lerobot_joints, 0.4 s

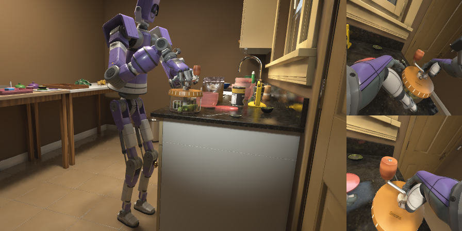R joints 34 33 -9 117 21 -92 51, 499 -255 1033, 14 22 -97, 89 -45 3, 21, tips 15 30 123, 23 66 126, 5 65 125, -10 43 56. L joints 36 12 -49 117 8 -60 90, 429 -141 1052, 11 -84 -53, -99 -13 0, 96, tips 15 12 123, 24 -106 124, 6 -107 125, -10 -40 66. Torso joints 517. Base. Camera 1007 -1224 1099, -50 85 -19, 86 51 4
{"right_j1.pos": 34.5, "right_j2.pos": 32.7, "right_j3.pos": -9.5, "right_j4.pos": 117.0, "right_j5.pos": 21.5, "right_j6.pos": -92.2, "right_j7.pos": 51.3, "right_grip.pos": 22, "right_thumb_x.pos": 15.4, "right_thumb_y.pos": 30.0, "right_thumb_z.pos": 123.4, "right_index_x.pos": 23.0, "right_index_y.pos": 66.5, "right_index_z.pos": 125.7, "right_middle_x.pos": 5.2, "right_middle_y.pos": 65.2, "right_middle_z.pos": 124.8, "right_ring_x.pos": -10.0, "right_ring_y.pos": 43.4, "right_ring_z.pos": 55.8, "left_j1.pos": 36.5, "left_j2.pos": 12.2, "left_j3.pos": -49.0, "left_j4.pos": 117.4, "left_j5.pos": 8.5, "left_j6.pos": -59.5, "left_j7.pos": 90.0, "left_grip.pos": 100, "left_thumb_x.pos": 14.8, "left_thumb_y.pos": 11.9, "left_thumb_z.pos": 123.0, "left_index_x.pos": 24.0, "left_index_y.pos": -106.0, "left_index_z.pos": 123.9, "left_middle_x.pos": 6.3, "left_middle_y.pos": -106.6, "left_middle_z.pos": 125.5, "left_ring_x.pos": -9.8, "left_ring_y.pos": -40.2, "left_ring_z.pos": 65.6, "t1.pos": 517.2, "forward.pos": 0.0, "left.pos": 0.0, "turn_left.pos": 0.0}

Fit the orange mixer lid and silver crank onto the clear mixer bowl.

{"right_j1.pos": 35.1, "right_j2.pos": 34.9, "right_j3.pos": -10.5, "right_j4.pos": 117.4, "right_j5.pos": 24.4, "right_j6.pos": -91.0, "right_j7.pos": 45.9, "right_grip.pos": 26, "right_thumb_x.pos": 15.5, "right_thumb_y.pos": 28.7, "right_thumb_z.pos": 123.5, "right_index_x.pos": 22.6, "right_index_y.pos": 69.1, "right_index_z.pos": 125.9, "right_middle_x.pos": 5.2, "right_middle_y.pos": 67.8, "right_middle_z.pos": 125.1, "right_ring_x.pos": -10.0, "right_ring_y.pos": 43.4, "right_ring_z.pos": 55.7, "left_j1.pos": 36.5, "left_j2.pos": 12.2, "left_j3.pos": -49.0, "left_j4.pos": 117.5, "left_j5.pos": 8.4, "left_j6.pos": -59.6, "left_j7.pos": 90.0, "left_grip.pos": 100, "left_thumb_x.pos": 14.9, "left_thumb_y.pos": 12.7, "left_thumb_z.pos": 122.7, "left_index_x.pos": 23.9, "left_index_y.pos": -106.1, "left_index_z.pos": 123.9, "left_middle_x.pos": 6.2, "left_middle_y.pos": -106.9, "left_middle_z.pos": 125.3, "left_ring_x.pos": -9.8, "left_ring_y.pos": -40.2, "left_ring_z.pos": 65.7, "t1.pos": 517.1, "forward.pos": 0.1, "left.pos": -0.3, "turn_left.pos": 0.0}
